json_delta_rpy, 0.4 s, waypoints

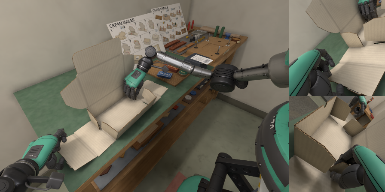R 580 -97 18, 14 6 -99, 4 100 6, 0, tips 17 41 123, 20 55 125, 4 52 126, -12 52 121, -26 50 109. L 577 265 28, 20 -33 -92, -65 66 -38, 28, tips 17 -17 106, 16 -78 107, 6 -44 74, -10 -40 66, -22 -39 60. Base. Camera 213 290 477, 47 -60 -65, -79 -61 -1

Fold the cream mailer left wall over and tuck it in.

{"right": {"position": {"x": 2.4, "y": -0.4, "z": -23.0}, "rotation": {"roll": -0.1, "pitch": 1.0, "yaw": -0.1}, "thumb": {"thumb_x": -1.0, "thumb_y": 8.4, "thumb_z": -2.5}, "index": {"index_x": -0.1, "index_y": -6.4, "index_z": -1.8}, "middle": {"middle_x": 0.1, "middle_y": -3.4, "middle_z": -1.4}, "ring": {"ring_x": 0.0, "ring_y": 0.1, "ring_z": 0.0}, "little": {"little_x": -1.6, "little_y": 0.0, "little_z": 0.9}}, "left": {"position": {"x": 3.8, "y": -22.0, "z": 31.8}, "rotation": {"roll": -0.5, "pitch": 0.6, "yaw": 0.2}, "grip": 0.29, "thumb": {"thumb_x": 3.0, "thumb_y": 0.1, "thumb_z": -1.0}, "index": {"index_x": 0.0, "index_y": -0.1, "index_z": 0.0}, "middle": {"middle_x": 0.0, "middle_y": 0.0, "middle_z": 0.1}, "ring": {"ring_x": -0.1, "ring_y": 0.0, "ring_z": 0.1}, "little": {"little_x": 0.2, "little_y": 0.0, "little_z": 0.1}}, "base": {"forward": 0.1, "left": 0.0, "turn_left": 0.0}}
